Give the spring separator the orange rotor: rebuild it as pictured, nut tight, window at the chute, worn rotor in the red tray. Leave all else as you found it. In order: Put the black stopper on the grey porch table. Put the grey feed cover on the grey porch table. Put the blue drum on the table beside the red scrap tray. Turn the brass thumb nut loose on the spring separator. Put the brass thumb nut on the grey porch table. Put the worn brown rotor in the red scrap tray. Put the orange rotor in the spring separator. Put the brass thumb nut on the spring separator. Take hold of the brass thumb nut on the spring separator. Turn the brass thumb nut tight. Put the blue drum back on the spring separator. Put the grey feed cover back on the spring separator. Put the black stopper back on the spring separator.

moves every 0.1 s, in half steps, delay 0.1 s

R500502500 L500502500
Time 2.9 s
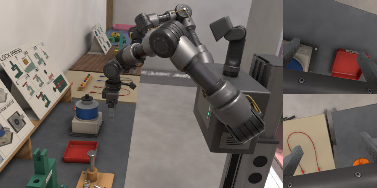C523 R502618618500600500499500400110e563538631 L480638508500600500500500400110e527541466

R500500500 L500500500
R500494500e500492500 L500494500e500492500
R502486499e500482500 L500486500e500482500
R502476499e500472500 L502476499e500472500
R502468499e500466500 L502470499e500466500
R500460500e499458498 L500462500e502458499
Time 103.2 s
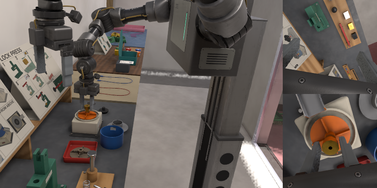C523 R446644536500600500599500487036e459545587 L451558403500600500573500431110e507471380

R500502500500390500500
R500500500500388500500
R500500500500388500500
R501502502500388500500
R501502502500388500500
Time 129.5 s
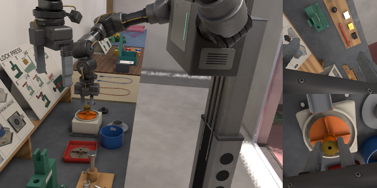C523 R447645536500600500600500491028e462553589 L451558403500600500573500431110e507471380

R498502501500556500500
R498502501500546500500
R498502501500538500500
R498502501500530500500e497494499
R498502501500526500500
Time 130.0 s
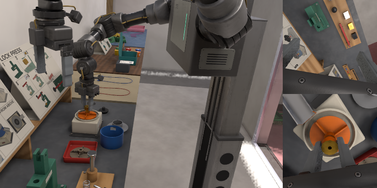C523 R447645536500600500587500451028e462553589 L451558403500600500573500431110e507471380

R498502501500522500500e492480496
R498502501500522500500
R498502501500516500500
R498502501500512500500
R498502501500508500500
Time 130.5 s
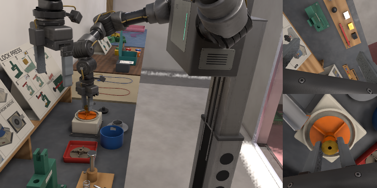C523 R447645536500600500578500437028e461551588 L451558403500600500573500431110e507471380

R498502501500508500500
R498502501500508500500
R498502501500508500500
R498502501500508500500
R498502501500508500500
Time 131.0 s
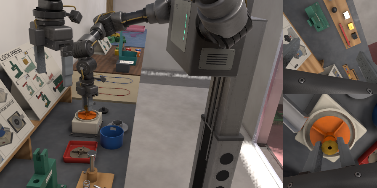C523 R447645536500600500574500432028e461551589 L451558403500600500573500431110e507471380

R498502501500510500500
R498502501500508500500
R498502501500508500500
R498502501500508500500
R500502500500500500500
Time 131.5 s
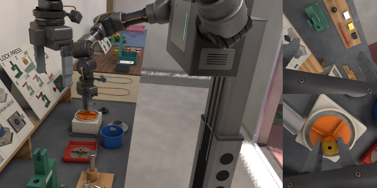C523 R447645536500600500569500428029e461552589 L451558403500600500573500431110e507471380

hold
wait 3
R500502500500498500520
hold
hold
hold
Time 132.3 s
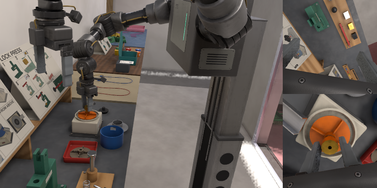C523 R446645536500600500569500428042e461552589 L451558403500600500573500431110e507471380

hold
R502486499500498500500e494480500
R502460499500496500500e488456502
R512450492500468500500e485446498
R529462480500428500478e486456490
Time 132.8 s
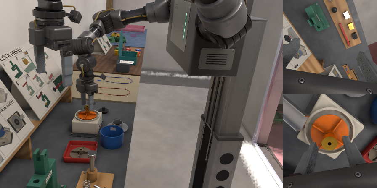C523 R447640535500600500572500430048e460548589 L451558403500600500573500431110e507471380

R544482472500398500500
R547494469500388500500
R549502468500384500500
R549502468500382500500
R547502470502384499500e490486461
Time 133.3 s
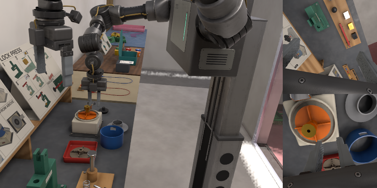C523 R457636528499600500599501512026e457542584 L451558403500600500573500431110e507471381

R547502469502384499500e490486455
R547502469500384500500e492486454
R549502468499384498500e494490454
R547500470499384498500e496492453
R547502469500384500500e495492451
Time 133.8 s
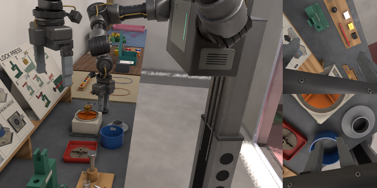C523 R469636521500600500543500590026e455539573 L451559402500600500573500431110e507471381

R547502469500384500500e496492449
R549502468500386500500e498492446
R547502470500386500500e500490446
R547502470500384500500
R547504469500384500500
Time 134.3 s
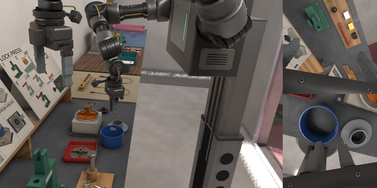C523 R481636513500600500447500585026e455538560 L451558402500600500573500431110e507471381

R549510468499384498500
R544534472499394498500
R536568476500410500500
R526582483500438500500e518556465
R514576491500466500500
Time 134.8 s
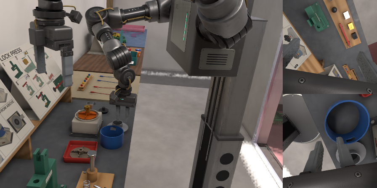C523 R492645506500600500401500513026e457542547 L451558402500600500573500431110e507471381

R504550499
hold
hold
hold
R500502500
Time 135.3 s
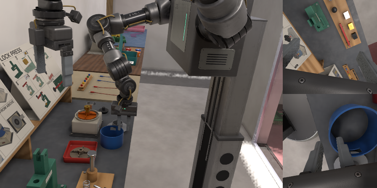C523 R493653505500600500400500504026e460550544 L451558403500600500573500431110e507471381

R500506500
R500520500
R500532500
R501538502e511540513
R501534502e511544522
R501524502
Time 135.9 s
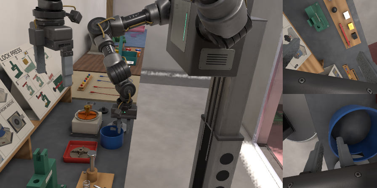C523 R493658505500600500400500504026e461554545 L451558402500600500573500431110e507471381

hold
hold
R500500500500500500474
hold
R500502500
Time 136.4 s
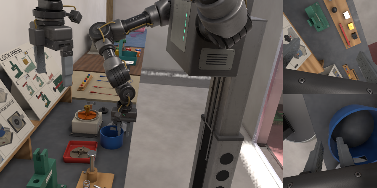C523 R493661506500600500400500504026e462558547 L451558402500600500573500431110e507471381

hold
hold
hold
hold
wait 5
R503474501
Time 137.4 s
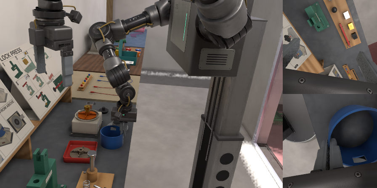C523 R493661505500600500400500504003e462558547 L451558403500600500573500431110e507471381

R503442501
R498408501
R497392503
R485386511
R472392525500500500500
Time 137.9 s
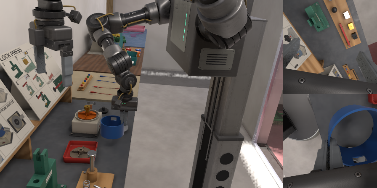C523 R493645506500600500400500504003e458547547 L451558403500600500573500431110e507471381

R450414547
R429442566
R413470578e492450614
R410490581e500464613
R409500583
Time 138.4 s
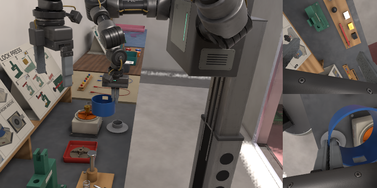C523 R479625518500600500400500504003e454528565 L451558402500600500573500431110e507471380

R414504579
R433514561
R456522541
R479520519
hold
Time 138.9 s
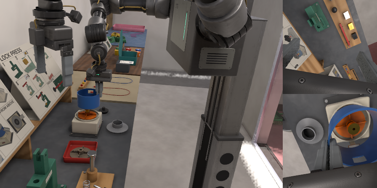C523 R461627535501600500400501504003e456526586 L451558403500600500573500431110e507471380

hold
hold
hold
hold
R500520500
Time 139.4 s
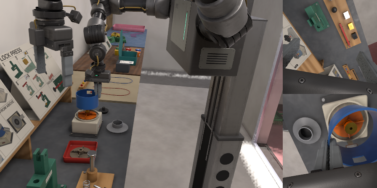C523 R460628535500600500400500504003e456527587 L451558403500600500573500431110e507471380

R500538500
R500550500
R500548500
R500544500
R501540502
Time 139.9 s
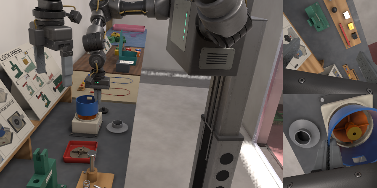C523 R460637535500600500400500504003e457533586 L451559403500600500573500431110e507471380

R500532500
R500524500
R500514500
hold
hold
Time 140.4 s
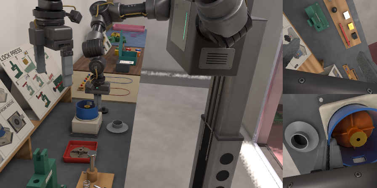C523 R459643535500600500400500504003e457538585 L451558403500600500573500431110e507471380

R503504501500500500523
hold
hold
R500502500
hold
hold
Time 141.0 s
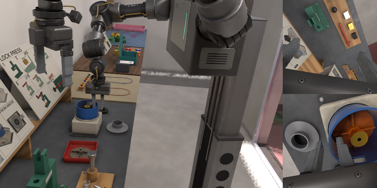C523 R460643535500600500400500504026e457538585 L451558403500600500573500431110e507471380

R500490500
R500466500
R520454502
R552456507e497464509
R583476512500500500540
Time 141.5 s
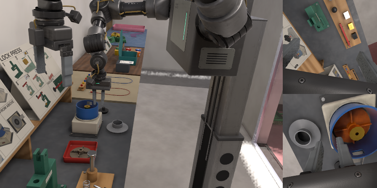C523 R462637536500600500400500504026e457534586 L451559403500600500573500431110e507471380

R599496515500500500540
R594528512499500498540
R574562510499500498530
R546588507
R522600504
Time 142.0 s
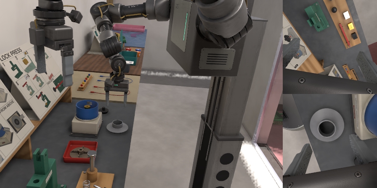C523 R483642539500600500400500504074e457540586 L451558403500600500573500431110e507471380

R507594502e519568494
R501576502
R498548501
R500522500
hold
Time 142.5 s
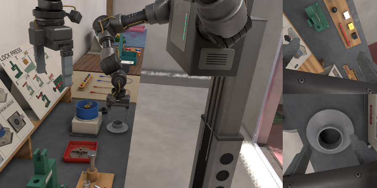C523 R484660539500600500400500504074e462555585 L451558403500600500573500431110e507471380

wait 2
R500502500
R500510500
R502524499
R502534499e517536507
R500536500e520540510
